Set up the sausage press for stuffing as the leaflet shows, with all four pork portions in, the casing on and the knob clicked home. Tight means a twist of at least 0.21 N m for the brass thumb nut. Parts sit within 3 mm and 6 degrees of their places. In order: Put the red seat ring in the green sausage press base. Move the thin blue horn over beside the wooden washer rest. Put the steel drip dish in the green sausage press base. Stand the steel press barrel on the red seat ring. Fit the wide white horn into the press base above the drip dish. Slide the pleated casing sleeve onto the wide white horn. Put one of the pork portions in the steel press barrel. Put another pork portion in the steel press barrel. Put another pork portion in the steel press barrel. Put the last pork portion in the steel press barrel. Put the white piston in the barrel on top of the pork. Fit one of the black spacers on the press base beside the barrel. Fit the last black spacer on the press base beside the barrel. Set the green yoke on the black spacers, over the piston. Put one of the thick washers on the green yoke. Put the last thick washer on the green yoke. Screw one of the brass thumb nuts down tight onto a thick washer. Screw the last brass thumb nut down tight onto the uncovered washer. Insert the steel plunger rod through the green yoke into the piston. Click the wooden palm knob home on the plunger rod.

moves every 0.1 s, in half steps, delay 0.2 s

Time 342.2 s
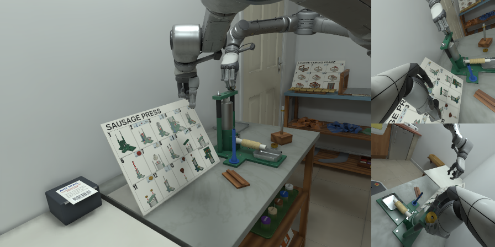C517 R549542513501600500454500411027t515528634i526571635m506571635r489544571e644479543 L501545436501600500508500400019t516474622i517425624m507453580r489456571e526471328

R504498502501582502500t501512497i499497499m500494498r500500497
R503498500500578503500t501515496i499494498m499492497
R503498498500564503500t501513497i499493498r500500497e497404454
R503496500501556502500t501513497m500492498r500500497e489418453
R503496500501552502500t501513497r500500497
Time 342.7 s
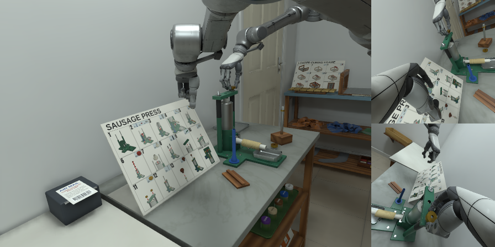C517 R549542513501600500411501454024t515531634i526571635m507571635r489544569e652461540 L502544436501600500508500400019t516474622i517425624m507453580r489456571e526471328

R506498498501558502500t500513497r500500497
R504498499498572501500t500513497r500501497
R503498500500584503500t500513497r500501497
R504498499501594502500t500513497r500501497e460510488
R502498499501602502500t500512497r500501497
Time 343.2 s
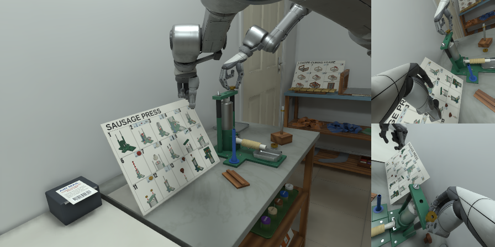C517 R549542513501600500400501509024t515531634i526571635m507571636r489544565e651453536 L501545436501600500508500400019t516474622i517425624m507453580r489456571e526471329

R502498499500606500500t500512497e421484448
R503498500500606500500t500513496r500501499
R503498500502606499500t500513496r500501499e411488428
R503498500503606498500t500513496
R503498500502606499500t500514496
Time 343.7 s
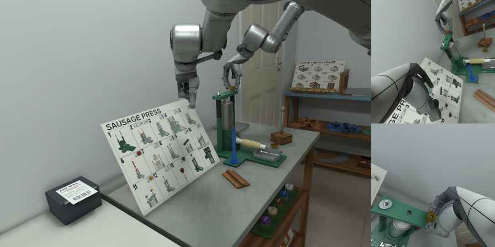C517 R549542513499600499449500586024t515530634i526570635m507571636r489546561e636452527 L501545436501600500508500400019t516474622i517425624m507453580r489456571e526471329

R503498500500604497500t500515496i499496499e425518437
R504498499500586497500t500515496
R504496499500564497500t500515496
R504498499499534498500t500515496
Rt500515496
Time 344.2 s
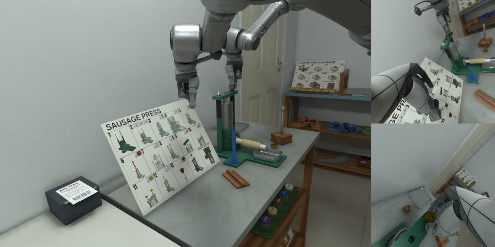C517 R549542513500600500538500592024t515529634i526569635m507570635r489546560e617453511 L501545436501600500508500400019t516474622i517425624m507453580r489456571e526471329

R504498499500502500500t500515496
Rt500515496
Rt500515496
R503496500t500511497i499497499m500495498
Rt500504499i500499499m500498499
